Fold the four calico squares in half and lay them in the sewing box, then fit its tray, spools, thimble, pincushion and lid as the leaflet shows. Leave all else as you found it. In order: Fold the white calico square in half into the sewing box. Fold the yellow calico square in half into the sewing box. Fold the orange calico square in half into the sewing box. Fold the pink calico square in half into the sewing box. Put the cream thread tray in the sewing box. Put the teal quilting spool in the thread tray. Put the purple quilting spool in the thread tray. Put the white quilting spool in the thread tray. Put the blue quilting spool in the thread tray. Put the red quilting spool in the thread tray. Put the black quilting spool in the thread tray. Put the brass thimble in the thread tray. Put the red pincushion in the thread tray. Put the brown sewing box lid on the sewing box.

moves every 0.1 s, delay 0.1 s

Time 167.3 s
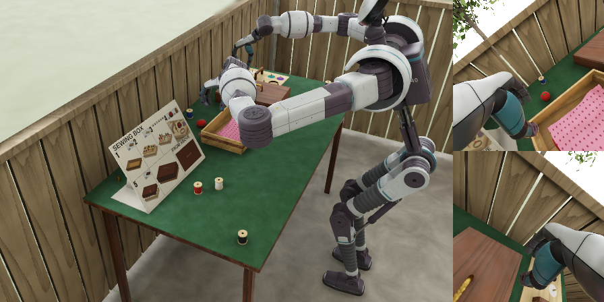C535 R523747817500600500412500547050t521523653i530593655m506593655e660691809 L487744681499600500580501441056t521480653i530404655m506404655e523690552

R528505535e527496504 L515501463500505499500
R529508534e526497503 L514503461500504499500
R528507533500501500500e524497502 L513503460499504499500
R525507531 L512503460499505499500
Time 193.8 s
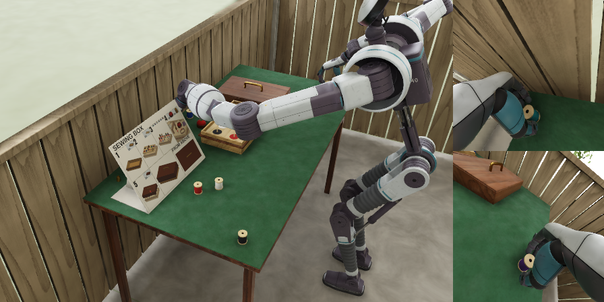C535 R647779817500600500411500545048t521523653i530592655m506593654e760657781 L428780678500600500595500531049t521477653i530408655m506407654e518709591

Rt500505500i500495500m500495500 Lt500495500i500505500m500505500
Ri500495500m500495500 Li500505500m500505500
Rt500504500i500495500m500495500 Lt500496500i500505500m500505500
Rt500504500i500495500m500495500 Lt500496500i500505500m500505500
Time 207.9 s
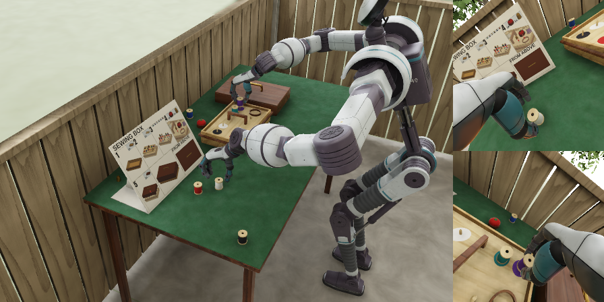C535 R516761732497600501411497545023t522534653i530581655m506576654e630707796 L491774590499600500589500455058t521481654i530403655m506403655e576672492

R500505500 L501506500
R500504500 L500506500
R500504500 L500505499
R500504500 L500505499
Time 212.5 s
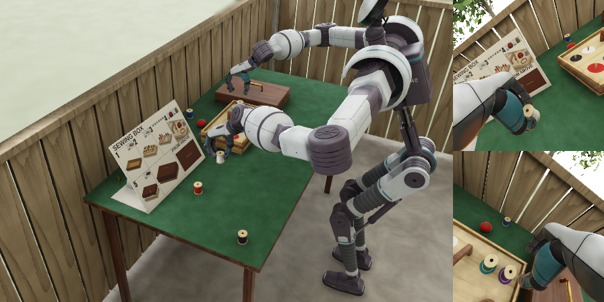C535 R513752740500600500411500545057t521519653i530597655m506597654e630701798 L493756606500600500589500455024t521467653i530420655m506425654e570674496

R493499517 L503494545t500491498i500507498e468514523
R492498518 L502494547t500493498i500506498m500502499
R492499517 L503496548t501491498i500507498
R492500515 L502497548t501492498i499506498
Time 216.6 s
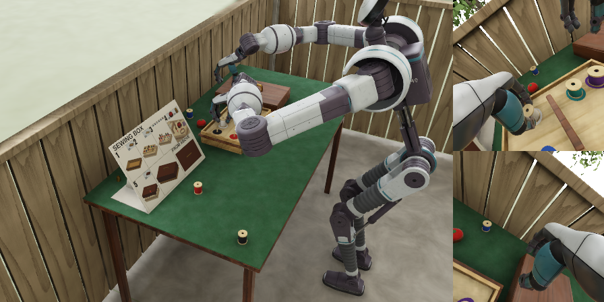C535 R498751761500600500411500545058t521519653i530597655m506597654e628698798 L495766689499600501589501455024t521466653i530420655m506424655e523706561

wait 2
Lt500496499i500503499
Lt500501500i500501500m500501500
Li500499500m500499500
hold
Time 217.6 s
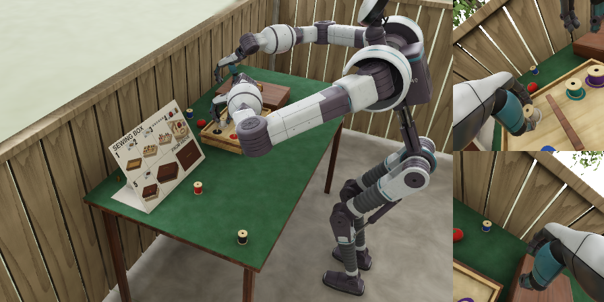C535 R498751761500600500411500545058t521519653i530597655m506597654e628698798 L495767689499600501589501455029t521469653i530417655m506422655e523706561

Lt501509500i500491500m500487500
Lt501505500
Lt501502500
Lt500499500
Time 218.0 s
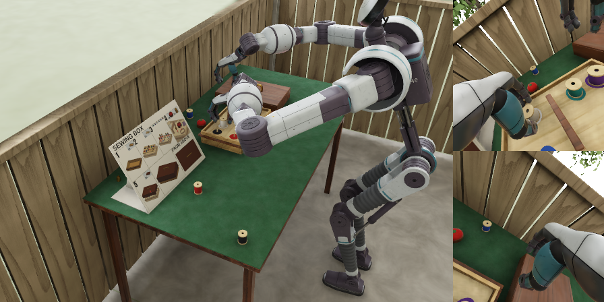C535 R498751761500600500411500545058t521519653i530597655m506597654e628698798 L495767689499600501589501455049t521477653i530408655m506409655e523706561

Li499500499
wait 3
R499500500 L500493500
R497500500 L500484500499500500500e496490501
R494500498 L500476500499499500500e495486502
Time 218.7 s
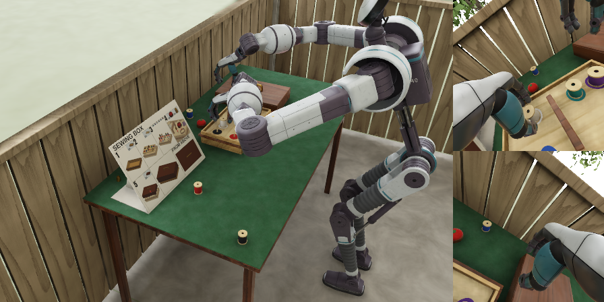C535 R498751761500600500411500545058t521519653i530597655m506597654e628698798 L495765689499600501589501455048t521476653i530408654m506408655e523706561

R491500497 L500473496499499499500t500502500i500498500m500498499
R485500495 L499474480499498499500t500503500i500497500m500496499
R480501493500499500500 L499479462t500502500i500499500m500498500
R478501490500498500500 L498487452500498500500t500503500i500497500m500497500e515485456
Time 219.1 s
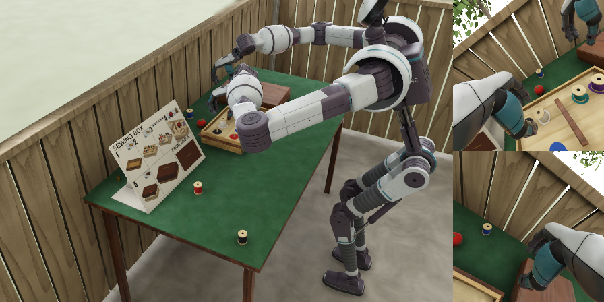C535 R493751759500600500411500545058t521519653i530597655m506597654e624698796 L495754684499600499590500457053t521478653i530406654m506405654e523700558

R477501489500498500500 L497494449500497500500t500503500e519486453
R477502490500498500500 L496498450500497499500e521487456
R476503490500498501500 L496500452500497499500e523488457
R476504489500498501500 L496501453500497500500e524487460
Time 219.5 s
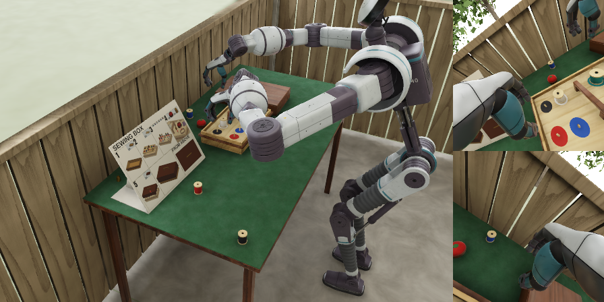C535 R483752755501600499409501542058t521519653i530597655m506597654e615699790 L494751662500600500592500460057t521481653i530403654m506403654e531694538

R476504487501498501500 L495501452500497500500
R477504486501497501500 L494501451500497499500
R478504486500497500500 L493501451500497499500
R479505487500498500500e481499484 L492502452500497500500
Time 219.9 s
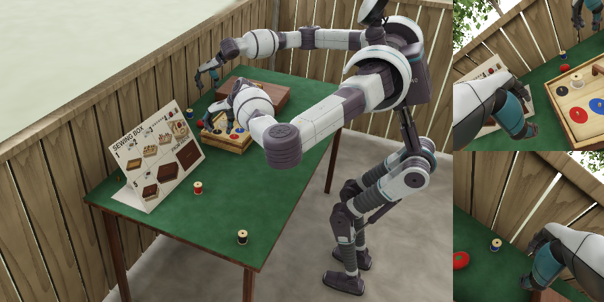C535 R472754749500600500408500538058t521519653i530597655m506597654e606700783 L492751641500600500593500464058t521481653i530403654m506403654e542688521

R479506486500498501500e482499484 L490502453500497500500
R480506486500498501500 L488503454499497500500
R481506486500498501500 L486503454499497500500
R482507485501498501500 L484505455500496500500
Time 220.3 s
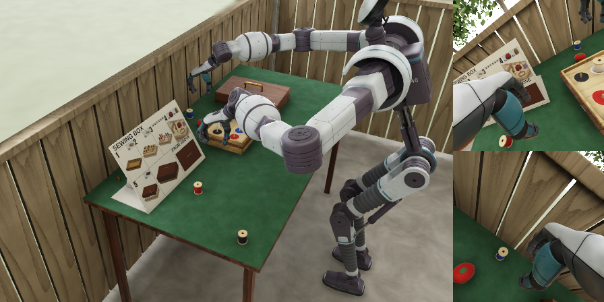C535 R463756743500600499406501535058t521519653i530597655m506597654e598700776 L487753621500600500595500469058t521481653i530403654m506403654e555682507

R482508484501498500500 L483508455500496500500
R483509485500498500500 L481511455500496500500
R484509485500497501500 L481513456500496500500
R486511487 L481515458500496500500
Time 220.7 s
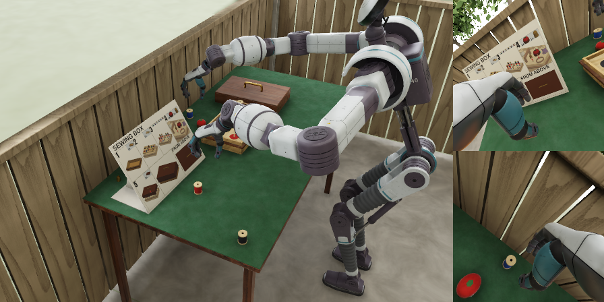C535 R456760736501600500405501532058t521519653i530597655m506597654e591701767 L479756601500600500597500474058t521481653i530403654m506403654e564677499

R488511488500498501500e488502486 L482516462500496500500
R491512491500498500500e492501489 L485518468500497500500
R494510493 L488518475500498501500
R497509496 L492514483
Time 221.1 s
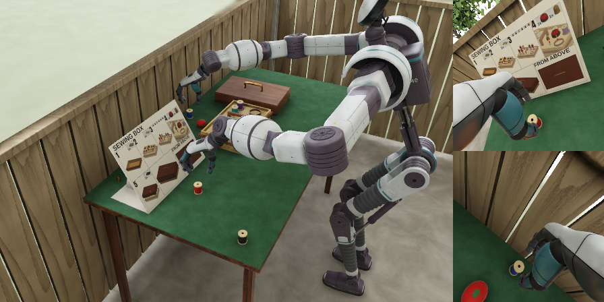C535 R451765731500600500404501529058t521519653i530597655m506597654e586703761 L472764586500600500598500479058t521481653i530403654m506403654e569675496

R498506498 L496510491500499500500
L498504497
hold
L500500500
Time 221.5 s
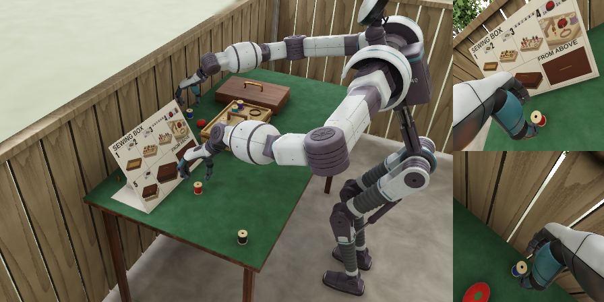C535 R450767731500600500404500529058t521519653i530597655m506597654e585704759 L470767582500600500598500480058t521481653i530403654m506403654e570675496

hold
R500501500 L500501500
R500505500 L500505500
R501510500 L500510500
R501513500500499500500 L500512501
R500513501 L500512501
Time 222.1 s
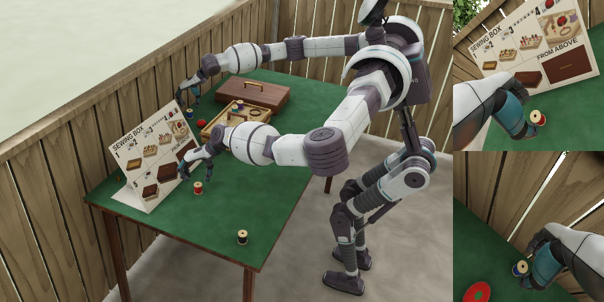C535 R451769731500600500404500529058t521519653i530597655m506597654e585705759 L470769582500600500598500480058t521481653i530403654m506403654e569676496

R500512501 L500511500
R501511500 L500511500
R501511500 L500512500
R500512500 L500512500
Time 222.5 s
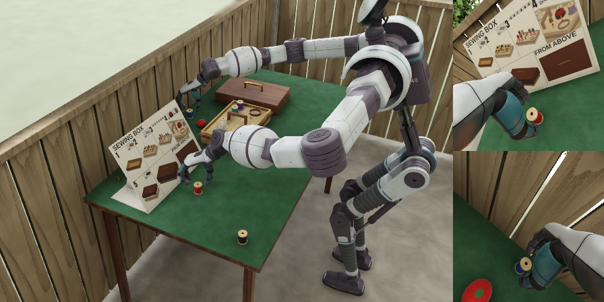C535 R451774731500600500404500528058t521519653i530597655m506597654e586708758 L470774582500600500598500480058t521481653i530403654m506403654e568677497

R500513500 L500512500
R500511500 L500511500
R500506501 L500507500
hold
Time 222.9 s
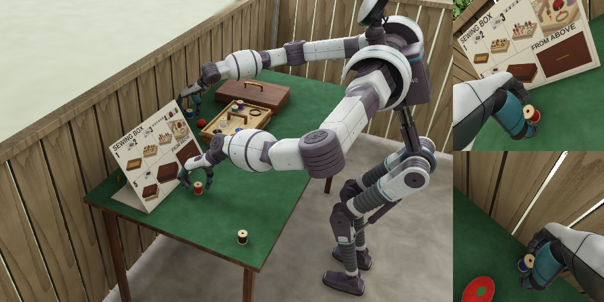C535 R451780731500600500404500529058t521519653i530597655m506597654e586710757 L470780582500600500598500480058t521481653i530403654m506403654e567679498

R500500500
hold
Rt500503500i500498500m500499500 Lt500497500i500501500m500501500
Rt500506500i500495500m500496500 Lt500494500i500504500m500504500
Ri500495500
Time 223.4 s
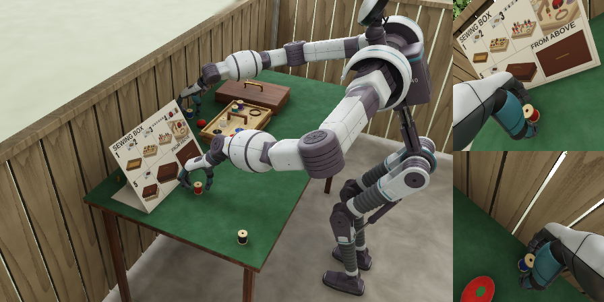C535 R451780731500600500404500529057t521519653i530597655m506597654e586711757 L470780582500600500598500480057t521481653i530403654m506403654e567679498

Rt500505500i500495500m500496500 Lt500496500i500504500m500504500
Rt500504500i500495500m500496500 Lt500496500i500504500m500504500
Rt500504500i500495500m500496500 Li500504500m500504500
Rt500504500i500495500m500496500 Lt500497500i500504500m500504500
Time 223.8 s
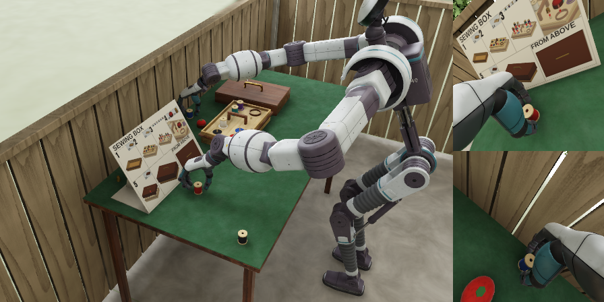C535 R451780731500600500404500529045t521526653i530590655m506592654e586711757 L470780582500600500598500480046t521475653i530409654m506409654e567679498

Rt500504500i500495500m500496500 Lt500496500i500504500m500504500
Rt500504500i500495500m500496500 Lt500496500i500504500m500504500
Rt500504500i500495500m500496500 Lt500496500i500504500m500504500
Rt500505500i500494500m500496501 Lt500496500i500504500m500504500
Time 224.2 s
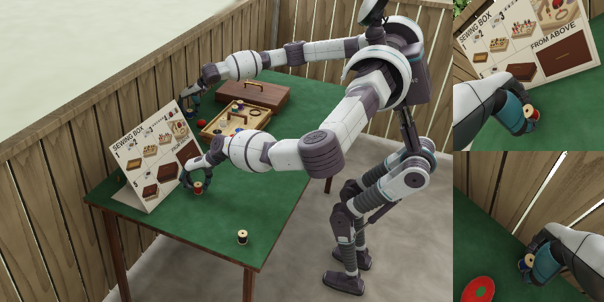C535 R451780731500600500404500529034t521530653i529584655m506586654e586711757 L470780582500600500598500480036t522470653i529414654m506414654e567679498

Rt500505500i500494500m500496501 Lt500496500i500504500m500504500
Rt500499500i500499500m500495500 Lt500496500i500504500m500504500
Ri500500499m500494499 Lt500501500i500501500m500504500
Rt500500499m500494499 Lt500501500i500499500m500504500
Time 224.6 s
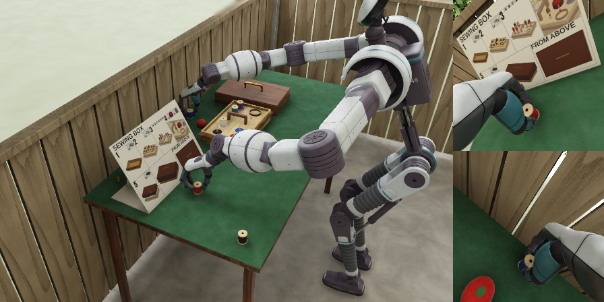C535 R451780731500600500404500529028t521532654i530580655m506581655e586711757 L470780582500600500598500480028t522467653i529418654m506419654e567679498

Rm500495500 Lm500504500
Rm500496500 Lt500496499i500502500m500499500
Rt500503500i500499500m500501500 Lt500492498i500505499m500500499
Rt501508499i500497499m500500499 Lt500494499i500504499
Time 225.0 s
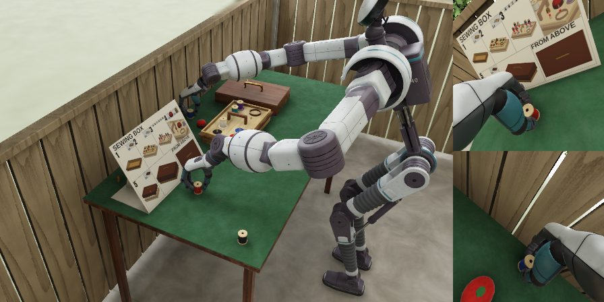C535 R451780731500600500404500529026t521531653i530581654m506575655e586711757 L470780582500600500598500480027t522468653i529418655m506422654e567679498

Rt501511498i500494499m500499499
Rt501509498i500495499m500497499 Lt501494499i500505499
Ri500494499 Lt501493499
Rm500496499 Lt501492499i500506499m500501500
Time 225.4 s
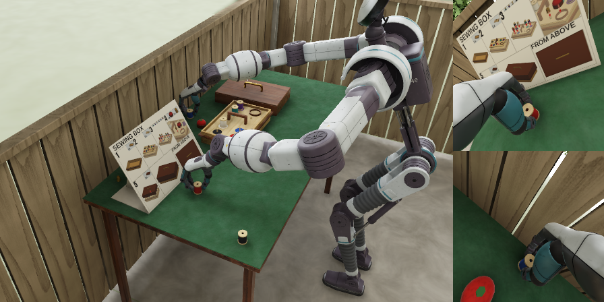C535 R451780731500600500404500529024t522534653i530581655m506576654e586711757 L470780582500600500598500480025t521466653i530418654m506422654e567679498

Rt500507499 Lm500502500
Rm500497499 Lt501492498i500507498
Lt502491498i500508498m500503499
hold
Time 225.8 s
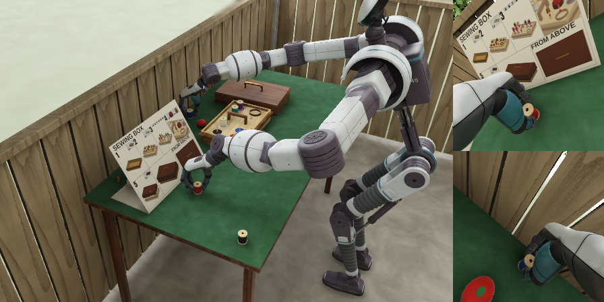C535 R451780731500600500404500529024t521533653i530580655m506575654e586711757 L470780582500600500598500480024t521465653i530419655m506422654e567679498

R500499500 L500499500t502490498
R500494500e499494503 L500493500
R500486500e499490505 L500486501i499508498
R500477500t500509498 L501477502500501501500t501489498
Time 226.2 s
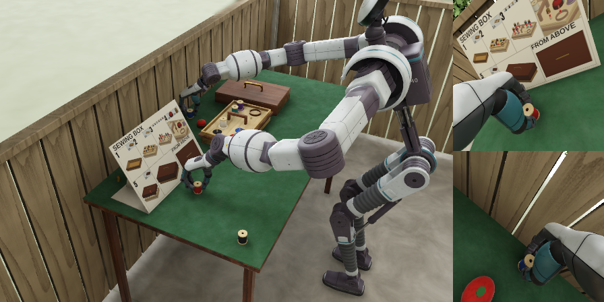C535 R451779731500600500404500528024t521533653i530580655m506575654e586710757 L470779582500600500598500480024t521465653i530419655m506423654e567679498

R501472500 L503470504
R502469499 L508466512500501500500
R503470499 L514467522500502500500
R504475499 L517472529499503500500t502489497i500509498
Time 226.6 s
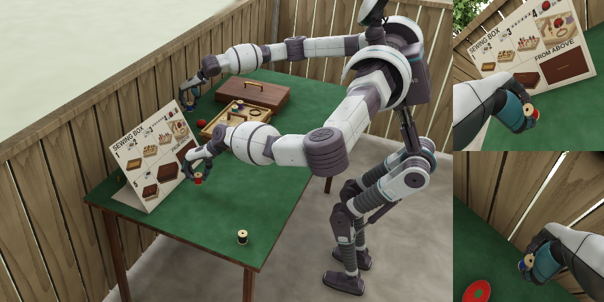C535 R451768731500600500404500529024t521533653i530580655m506575654e586705760 L472767585499600500598501479024t521465654i530419655m506423654e569675496

R504480499e501488507 L518480533499503499500t502488497
R504485499 L517488536500503499500
R504488498 L517493537500504499500i499510497
R505491497 L517495539500505500500e483506511
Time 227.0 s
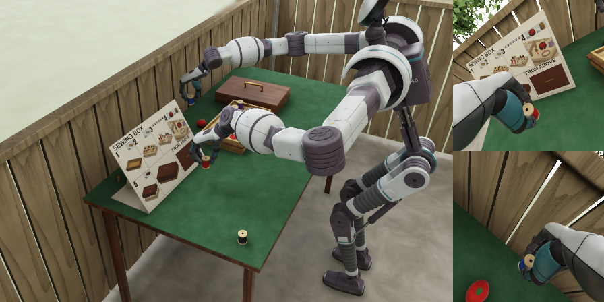C535 R453759730500600500404500529024t521533653i530580655m506575654e587700763 L479758597499600499597501475023t521464653i530419655m506423654e567676498

R505491498 L518495540500505500500
R505492498 L519495544500505500500
R506494498 L519498544500505499500
R506495498 L518498543500504499500
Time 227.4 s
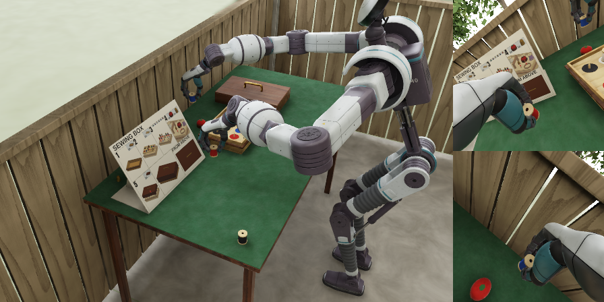C535 R455754729500600500404500528024t521533653i530580655m506575654e588699765 L487756616499600499595501468023t521464653i530419655m506423654e559680503

R506495498 L518499542500504500500
R506495497 L518499542500504500500
R507495496 L518500541500504500500
R508496497 L518501541500504500500e476512527
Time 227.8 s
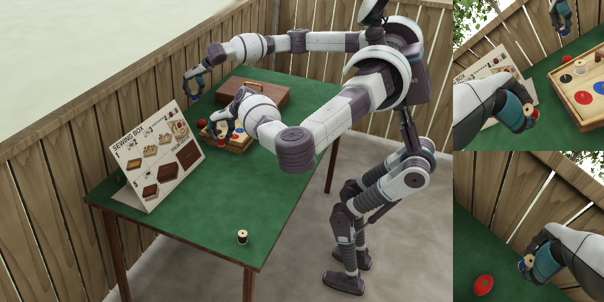C535 R458752728500600500404500528024t521533653i530580655m506575654e590698767 L495755634499600499592500462023t521464653i530419655m506423654e549686513

R509496497 L518502541500503500500e476512530
R508497498 L517503541500503500500e477514531
R508497497 L518505539500503500500e479515532
R507500497 L515507533500502500500e482514529
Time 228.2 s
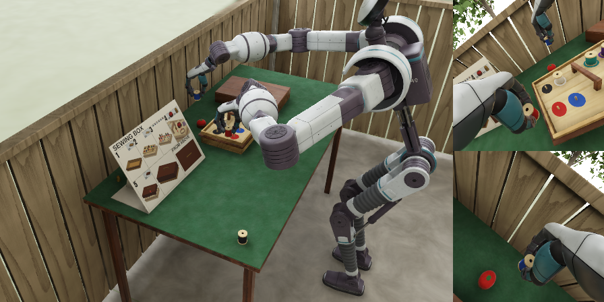C535 R461750727500600500404500528024t521533653i530580655m506575654e592698770 L503756652499600499590500457023t521464653i530419655m506423654e539692526

R505498497 L512507527
L509507518500501500500
R501499499 L505506510
R501499499 L502503504
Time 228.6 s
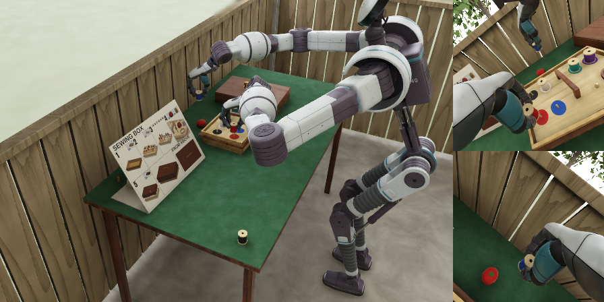C535 R464750726500600500404500528024t521533653i530580655m506575654e593698771 L508759664499600499589500455023t521464653i530419655m506423654e533698536

L501501501
hold
L500500500
hold
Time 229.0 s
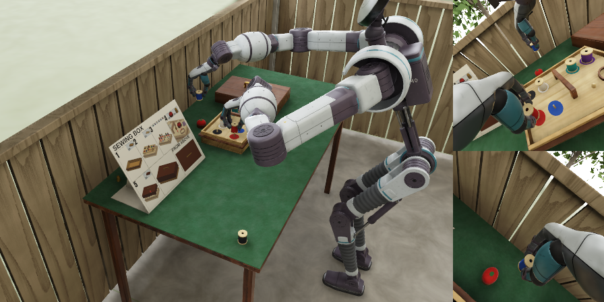C535 R464750726500600500404500528024t521533653i530580655m506575654e593698771 L509760665499600499589500455023t521464653i530419655m506423654e532699537

L500500500502500499500
L501501501
L501503500501500500500
L500504500
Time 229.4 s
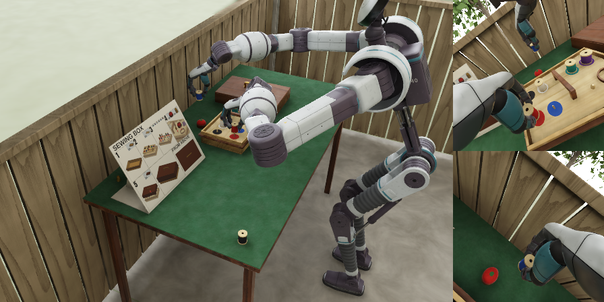C535 R464750726500600500404500528024t521533653i530580655m506575654e593698771 L509760666500600501589500455023t521464653i530419655m506423654e533699537

L500504500
L500504500
L500505500
L500504500
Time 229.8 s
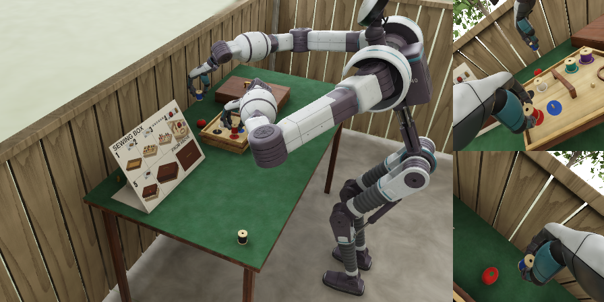C535 R464750726500600500404500528024t521533653i530580655m506575654e593698771 L509762666500600501589501455023t521464653i530419655m506423654e533699537

L500504500
L500504500
L500504501
L500504501
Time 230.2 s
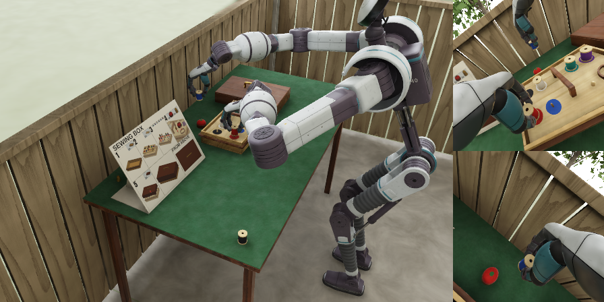C535 R464750726500600500404500528024t521533653i530580655m506575654e593698771 L509764666500600501589501455023t521464653i530419655m506423654e533700537

L500504500
L500504500
L500504500
L500504500
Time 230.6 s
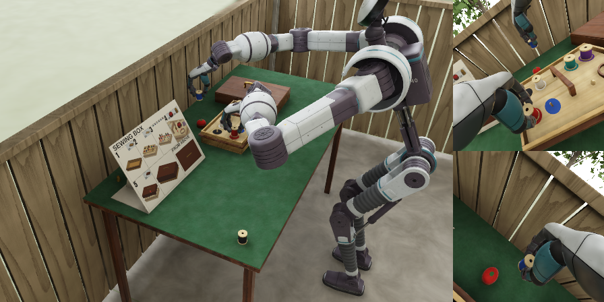C535 R464750726500600500404500528024t521533653i530580655m506575654e593698771 L509765666500600501589501455023t521464653i530419655m506423654e533701537

L500504500
L500504500
hold
hold
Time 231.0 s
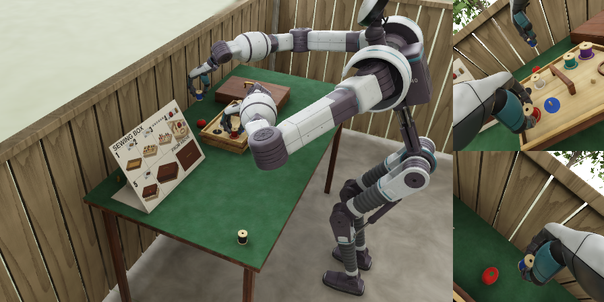C535 R464750726500600500404500528024t521533653i530580655m506575654e593698771 L509767666500600501589501455023t521464653i530419655m506423654e533702537

Lt502491498i500507498m500502500
Lt501497499i500503499m500501500
Lt500501500i500499500m500499500
hold
Lt500501500m500499500
Li500499500m500499500
Lt500503500i500497500m500496500
Lt500507500i500493500m500491500
Lt500509500i500491500m500489500
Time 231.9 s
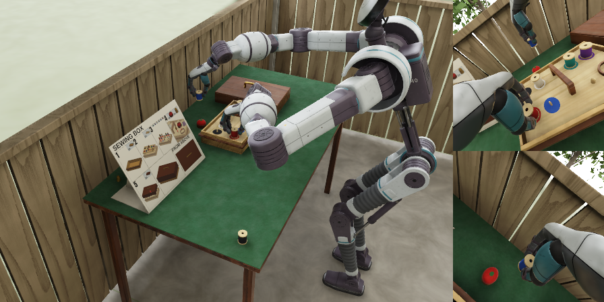C535 R464750726500600500404500528024t521533653i530580655m506575654e593698771 L509767666500600501589501455031t521468653i530415655m506419654e533702537

Lm500491500
Rt501508498i499494498 Li500498500
hold
hold
